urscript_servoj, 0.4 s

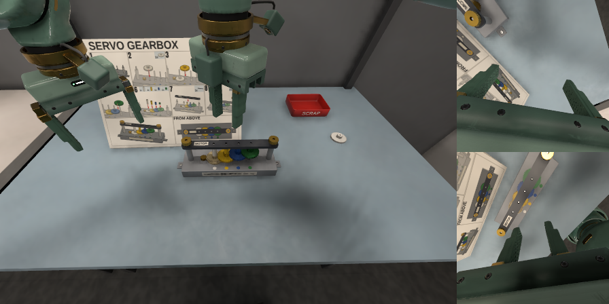R joints 135 19 -97 97 -98 110 -90, 481 -45 213, -1 -1 -100, -77 -64 1, 40. L joints 132 42 -100 105 148 -114 -45, 509 189 181, 0 1 -100, -58 82 1, 110. Torso joints 184. Base. Head -8 49. Camera 216 -11 413, 65 -9 -75, -14 -99 0
servoj([2.3630, 0.3336, -1.6904, 1.6854, -1.7052, 1.9275, -1.5629]) # right
rq_move(162) # right
servoj([2.2987, 0.7261, -1.7386, 1.8243, 2.5750, -1.9897, -0.7926]) # left
rq_move(0) # left
set_torso([0.184])
set_base([0.000, 0.000, 0.0000])
set_head([-0.1389, 0.8538])

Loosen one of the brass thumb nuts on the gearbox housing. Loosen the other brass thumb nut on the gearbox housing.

servoj([2.3173, 0.4062, -1.6797, 1.7343, -1.7570, 1.9336, -0.7559]) # right
servoj([2.2593, 0.7124, -1.6937, 1.8182, 2.5694, -2.0181, -0.9236]) # left
rq_move(93) # left
set_base([0.000, 0.000, 0.0001])
